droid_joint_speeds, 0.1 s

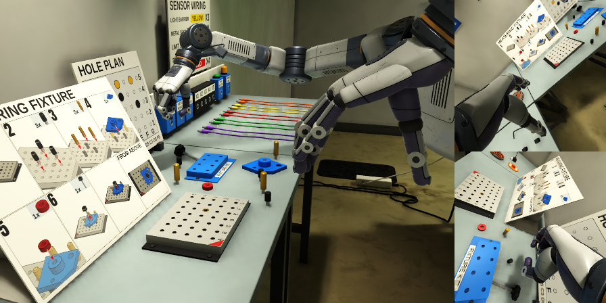R joints 63 53 -48 82 88 -74 -29, 624 -313 137, 0 0 -100, 66 75 0, 13, tips 17 27 107, 17 67 108, 6 44 74, -10 40 66, -21 39 60. L joints 45 101 -26 128 107 -63 4, 397 338 252, 0 0 -100, -87 50 0, 96, tips 15 12 123, 21 -106 124, 4 -106 125, -13 -107 122, -28 -104 102. Torso joints 680. Base. Camera 574 743 415, -7 -94 -33, -100 8 -1

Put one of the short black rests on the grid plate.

[-0.11, -0.01, -0.01, -0.03, -0.02, 0.10, -0.07, 0.86, 0.000, 0.000, 0.000, 0.000, 0.000, 0.000, 0.000, 0.000, 0.000, 0.000, 0.000, 0.000, 0.000, 0.000, 0.000, -0.01, -0.01, 0.00, -0.01, -0.01, -0.01, 0.00, 0.00, 0.000, 0.000, 0.000, 0.000, 0.000, 0.000, 0.000, 0.000, 0.000, 0.000, 0.000, 0.000, 0.000, 0.000, 0.000, 0.000, 0.000, 0.000, 0.00]
